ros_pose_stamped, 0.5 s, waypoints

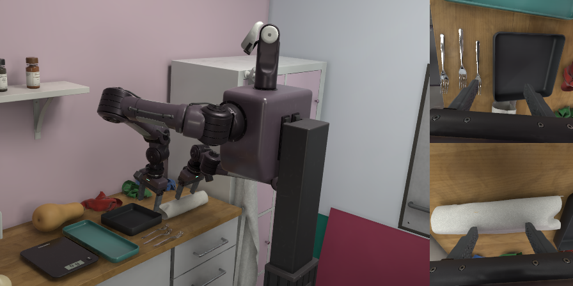R 466 -96 960, 34 0 -94, 0 100 0, 80. L 444 130 992, 21 -1 -98, 98 0 21, 76. Base. Camera -764 1255 1708, 60 -75 -27, -77 -64 6
right_pose: {position: {x: 0.4658, y: -0.0963, z: 0.9601}, orientation: {x: 0.001, y: 0.985, z: 0.000, w: 0.175}}
right_gripper: {position: 0.0796}
left_pose: {position: {x: 0.4441, y: 0.1303, z: 0.9920}, orientation: {x: 0.704, y: 0.702, z: 0.072, w: 0.075}}
left_gripper: {position: 0.0764}
base: {forward: 0.0000, left: 0.0000, turn_left: 0.000}

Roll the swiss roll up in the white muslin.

right_pose: {position: {x: 0.4324, y: -0.0967, z: 0.9511}, orientation: {x: 0.000, y: 0.985, z: 0.000, w: 0.174}}
left_pose: {position: {x: 0.4442, y: 0.1301, z: 0.9918}, orientation: {x: 0.704, y: 0.702, z: 0.072, w: 0.075}}
base: {forward: 0.0001, left: -0.0002, turn_left: 0.000}
